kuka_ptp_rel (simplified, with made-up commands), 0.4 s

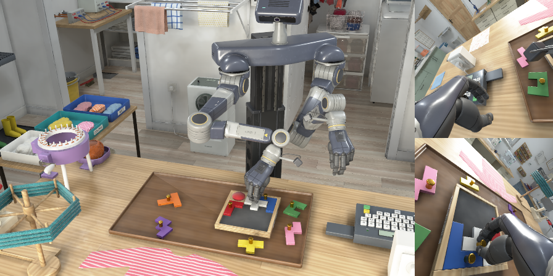R joints 38 75 -99 99 41 -108 112, 479 -237 41, -9 -12 -99, 58 -82 4, 4, tips 15 36 124, 24 56 125, 7 54 126, -10 43 56, -22 42 51. L joints -51 49 37 100 -32 -98 -9, 522 40 149, 0 0 -100, -99 11 0, 28, tips 15 -25 125, 23 -68 125, 6 -68 125, -10 -40 66, -21 -39 59. Torso joints 623. Base. Camera 1776 -676 999, -87 18 -46, 21 98 -3

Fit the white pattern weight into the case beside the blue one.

R: PTP_REL {A1 0.01, A2 -0.21, A3 -0.13, A4 -0.11, A5 -0.21, A6 0.13, A7 0.01}
R: GRIP(5.4)
R: SET_thumb({thumb_x 0.7, thumb_y -13.8, thumb_z 3.9})
R: SET_index({index_x 1.8, index_y 9.4, index_z 2.9})
R: SET_middle({middle_x 0.4, middle_y 8.1, middle_z 2.7})
L: PTP_REL {A1 0.01, A2 0.03, A3 -0.01, A4 -0.06, A5 -0.02, A6 0.01, A7 0.01}
L: GRIP(28.6)
